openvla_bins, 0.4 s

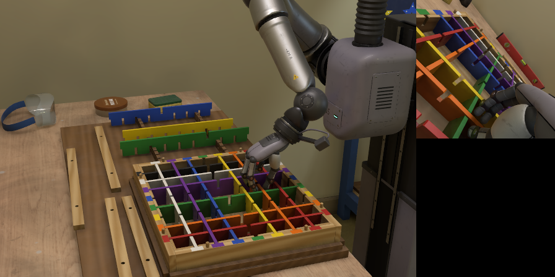R 111 99 1187, -5 92 39, -98 4 -22, 12, tips 13 27 104, 20 52 105, 6 52 105, -8 33 55. Base. Camera 636, 0 -92 -40

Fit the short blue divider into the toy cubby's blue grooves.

95 91 160 133 96 100 40 128 128 128 128 127 128 128 128 128 128 128 128 128 128 128
